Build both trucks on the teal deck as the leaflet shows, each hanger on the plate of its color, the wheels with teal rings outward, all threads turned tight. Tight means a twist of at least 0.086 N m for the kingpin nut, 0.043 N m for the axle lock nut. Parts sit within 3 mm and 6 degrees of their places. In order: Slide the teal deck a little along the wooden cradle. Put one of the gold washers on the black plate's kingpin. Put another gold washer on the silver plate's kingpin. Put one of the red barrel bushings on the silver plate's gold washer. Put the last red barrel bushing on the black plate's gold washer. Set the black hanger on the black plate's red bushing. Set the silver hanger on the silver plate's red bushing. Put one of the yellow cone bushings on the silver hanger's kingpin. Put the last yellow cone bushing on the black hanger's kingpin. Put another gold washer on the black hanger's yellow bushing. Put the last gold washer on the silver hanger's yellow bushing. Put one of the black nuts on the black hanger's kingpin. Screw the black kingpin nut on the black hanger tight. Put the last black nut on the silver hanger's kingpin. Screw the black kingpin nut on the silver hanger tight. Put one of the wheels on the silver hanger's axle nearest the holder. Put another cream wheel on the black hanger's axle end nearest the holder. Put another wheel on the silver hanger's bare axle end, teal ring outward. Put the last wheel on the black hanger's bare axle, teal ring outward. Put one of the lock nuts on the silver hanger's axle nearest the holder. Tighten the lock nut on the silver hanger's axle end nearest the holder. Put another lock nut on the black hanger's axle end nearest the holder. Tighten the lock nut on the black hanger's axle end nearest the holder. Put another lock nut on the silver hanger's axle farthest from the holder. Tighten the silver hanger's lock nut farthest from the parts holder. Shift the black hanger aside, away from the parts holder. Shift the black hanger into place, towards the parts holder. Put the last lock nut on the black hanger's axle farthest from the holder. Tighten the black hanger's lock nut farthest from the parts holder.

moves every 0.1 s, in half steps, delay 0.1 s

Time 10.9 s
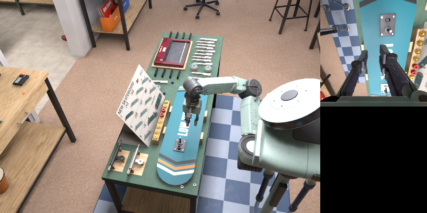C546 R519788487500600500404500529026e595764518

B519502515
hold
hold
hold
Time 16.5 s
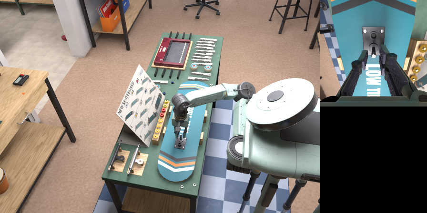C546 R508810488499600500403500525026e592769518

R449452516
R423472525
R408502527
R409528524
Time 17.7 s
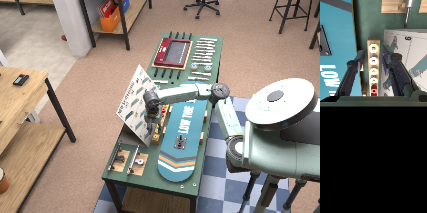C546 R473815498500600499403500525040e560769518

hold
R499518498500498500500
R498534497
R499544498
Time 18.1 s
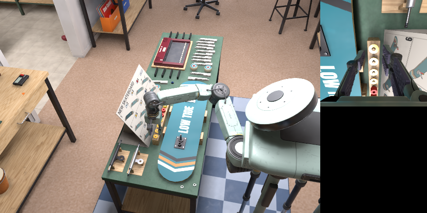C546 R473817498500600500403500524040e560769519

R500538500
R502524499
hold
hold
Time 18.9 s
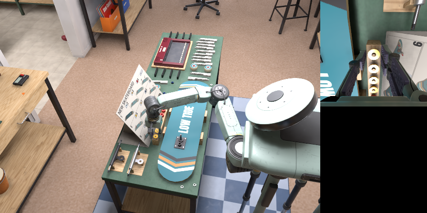C546 R473823498500600500403500524029e560773520

hold
hold
hold
hold
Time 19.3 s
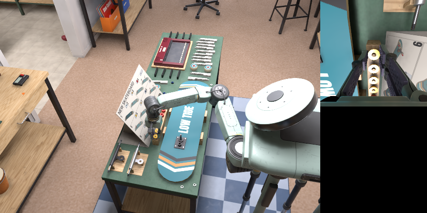C546 R473823498500600500403500524024e560773520

R504478500
R513456499
R541446493
R570450487
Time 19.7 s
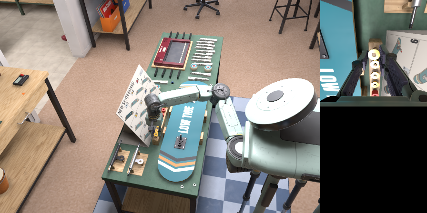C546 R475817497499600500403499524024e561771519

R590454485
R596456484
R598460483
R595466482e581486486
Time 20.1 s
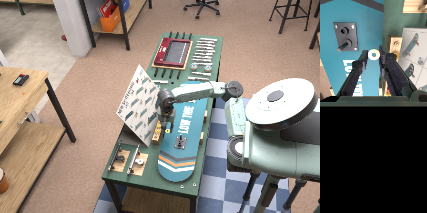C546 R493808494499600500403499524024e576767519

R583478485
R564488488
R536496494
R515500498
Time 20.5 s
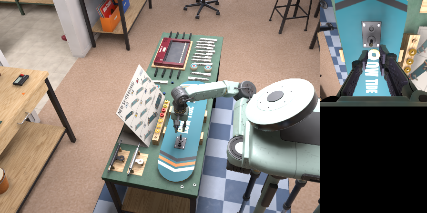C546 R509803491499600500403499524024e592766517

hold
hold
R495512484
R490522473
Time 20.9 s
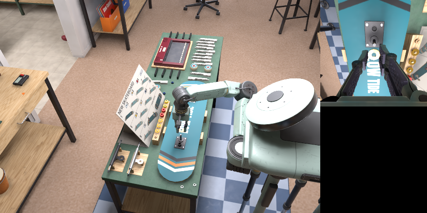C546 R509804491500600500403500524024e593766516

R492524477
R496524490
R500538500500500500500
R500552500
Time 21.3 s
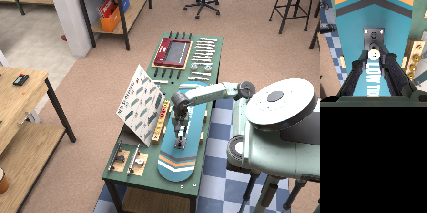C546 R508809487500600500403500524024e591767517

R500554500
R500544500
R500526500
R502510499
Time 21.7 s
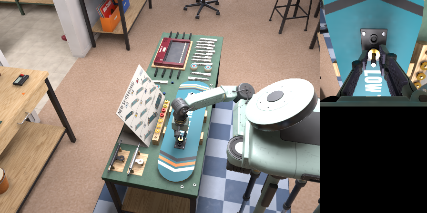C546 R508819487500600500403500524024e592771519

hold
hold
R500502500499500498512
hold
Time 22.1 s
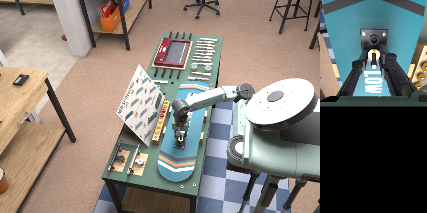C546 R508819487500600500403500524024e592772519

hold
hold
hold
hold
hold
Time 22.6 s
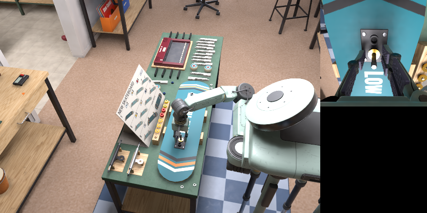C546 R508820487500600500403500524037e592772519

hold
R500478500
R500456500
R499442503
R494440509500500500503
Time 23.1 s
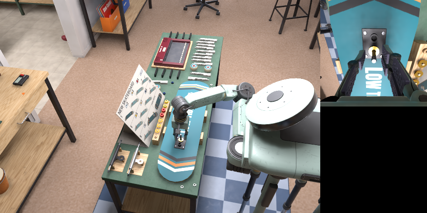C546 R508814487500600500403500524037e591770518

R479442530
R460450553e469476496
R446466575
R439484586
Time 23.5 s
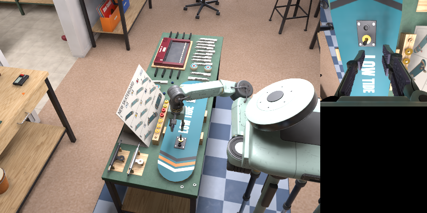C546 R502802495500600499403500524040e588765517

R435506591
R435526588
R438544585503500501500
R442556580
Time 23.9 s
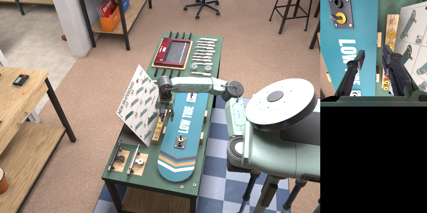C546 R489804514501600499403501524040e577766519

R453554568
R462544552
R479526530
hold
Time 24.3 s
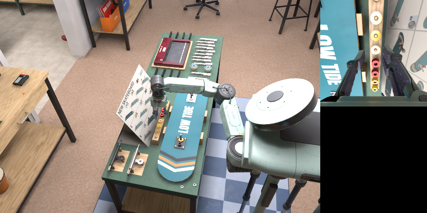C546 R480814526501600499403501524040e568772520

hold
hold
R501520502
R501536502
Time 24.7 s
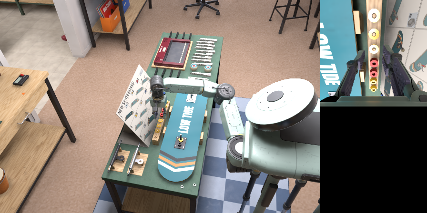C546 R480814527500600500403500524040e568773521

R501546502
R500540500501500502500
R500526500
R500508500
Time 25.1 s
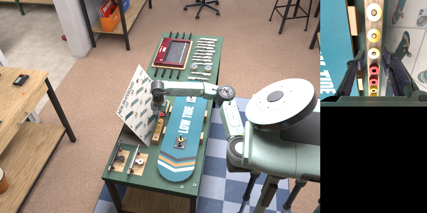C546 R480823527500600500403500524040e569777522

hold
R500498500500500500473
R500500500
hold
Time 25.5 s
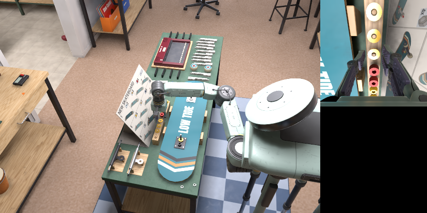C546 R480823527500600500403499524036e569777522

hold
hold
hold
hold
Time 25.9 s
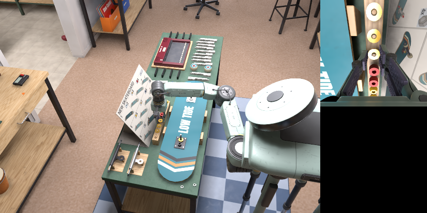C546 R480823527500600501403499524024e569777522

hold
R505476504
R515452512
R539444535
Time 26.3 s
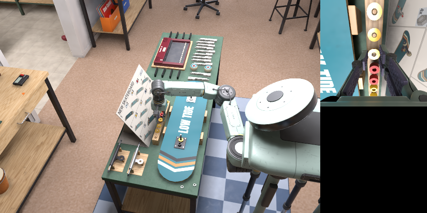C546 R480820528499600501403499524024e569776522

R562450558
R578454571
R580458570
R582462574
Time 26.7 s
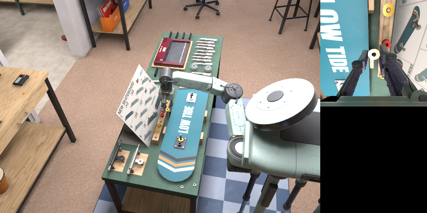C546 R493810539499600500403499524024e578772521

R583470575
R583480575
R584486577e544474484
R586494576e541472483
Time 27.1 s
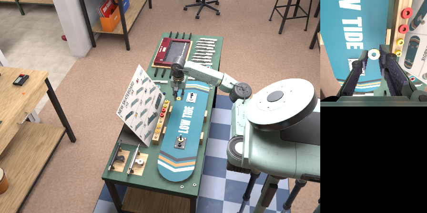C546 R511804555499600500403499524024e588771519

R585496574
R572500566
R555502550
R530502528
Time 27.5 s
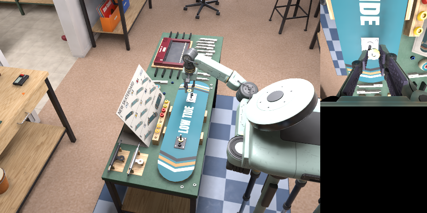C546 R527803569499600500403499524024e596768517

hold
hold
hold
R496510486
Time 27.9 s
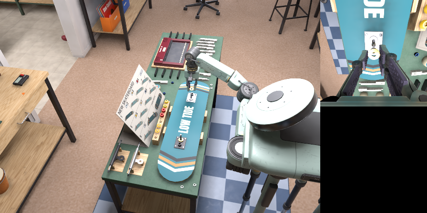C546 R529804572500600500403499524024e597768516

R495520473
R495524477
R497522492
R500538500
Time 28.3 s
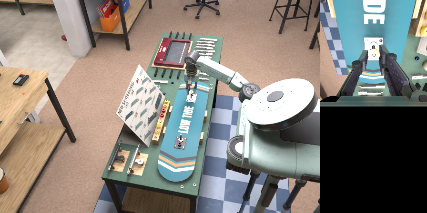C546 R529807568500600501403499524024e599770516

R500552500
R500554500
R500544500
R499526498
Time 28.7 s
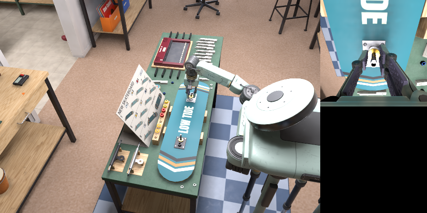C546 R529817568500600500403500524024e601774517

R500510500
hold
hold
R500502500500500500512
hold
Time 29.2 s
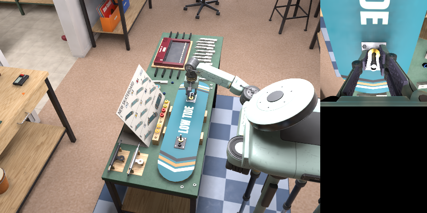C546 R529819568500600500403500524024e602776517

hold
R500500500
hold
hold
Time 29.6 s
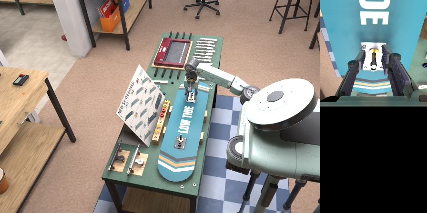C546 R529819568500600501403499524036e602776517

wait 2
R500478500
R500456500
R499442498
R493444493500500500503
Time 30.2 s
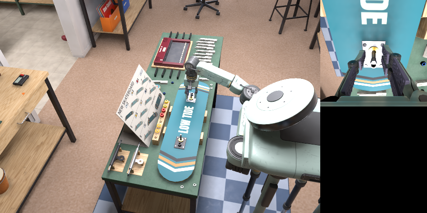C546 R529815568500600501403499524037e601774517

R472462468
R451484441
R433508424
R426522428
